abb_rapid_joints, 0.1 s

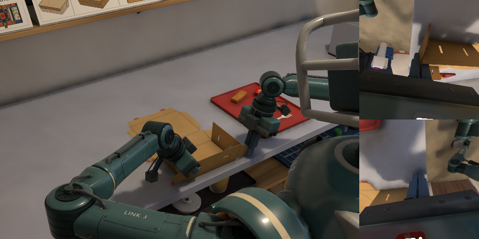R joints 74 50 -76 102 92 -81 -45, 461 -174 19, -1 30 -95, -100 -9 -2, 1. L joints 86 39 -92 104 97 -52 -33, 464 23 40, 9 -58 -81, 99 -3 13, 1. Torso joints 257. Base. Camera -258 570 789, 69 -48 -55, -57 -82 0
T_ROB_R: MoveAbsJ [74.2,50.0,-75.6,102.0,92.0,-81.0,-45.3], vmax, fine, tool0;
T_ROB_R: g_MoveTo 1.4;
T_ROB_L: MoveAbsJ [85.5,38.8,-92.3,104.2,96.8,-51.7,-32.9], vmax, fine, tool0;
T_ROB_L: g_MoveTo 0.9;
Set_torso [257.4];
Set_base [0.0,0.0,0.0];

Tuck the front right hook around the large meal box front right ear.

T_ROB_R: MoveAbsJ [74.3,47.9,-75.4,98.5,94.9,-84.4,-57.0], vmax, fine, tool0;
T_ROB_R: g_MoveTo 0.0;
T_ROB_L: MoveAbsJ [85.4,39.0,-92.5,104.6,95.7,-50.8,-32.2], vmax, fine, tool0;
T_ROB_L: g_MoveTo 0.3;
Set_base [-0.1,0.1,0.0];
